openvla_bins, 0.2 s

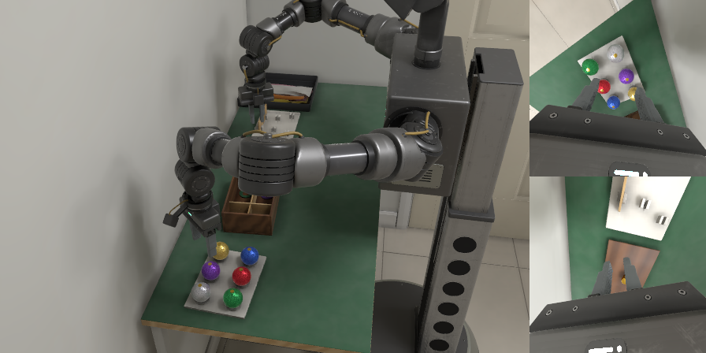R -26 -197 1898, 3 79 61, 97 -17 17, 21. L -147 161 1349, 3 79 61, -58 -48 66, 63. Base. Camera 1120, -4 -79 -61

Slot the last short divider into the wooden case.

128 109 152 129 148 145 49 128 128 128 128 128 128 146 128 128 128
